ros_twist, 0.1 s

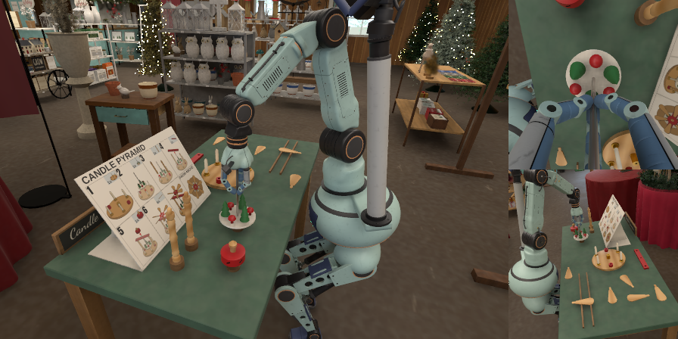R 314 192 154, 0 0 -100, 73 -68 0, 3, tips 0 -9 146, 8 5 146, -8 5 147. Base. Camera 240 936 624, 3 -88 -47, -100 -4 2

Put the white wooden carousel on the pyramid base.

twist: {linear: {x: 0.001, y: -0.001, z: 0.128}, angular: {x: 0.00, y: 0.00, z: 0.00}}
gripper: {position: 0.000}
thumb: {thumb_x: 0.000, thumb_y: -0.023, thumb_z: 0.018}
index: {index_x: 0.034, index_y: 0.017, index_z: 0.020}
middle: {middle_x: -0.038, middle_y: 0.022, middle_z: 0.026}
cmd_vel: {linear: {x: 0.000, y: 0.000}, angular: {z: 0.00}}
